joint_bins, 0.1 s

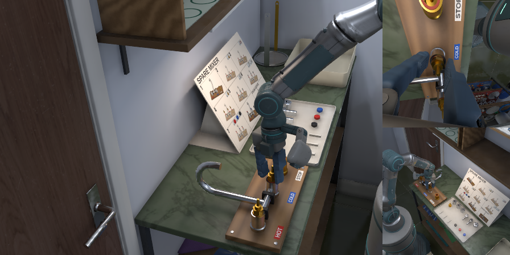R joints -42 19 120 5 48 -63, 334 291 87, -12 -3 -99, -97 -20 13, 38. Torso joints 142. Base. Camera -363 1015 924, 70 -45 -55, -58 -81 -8

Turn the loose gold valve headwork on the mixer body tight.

127 129 127 121 129 92 107 128 128 128 128
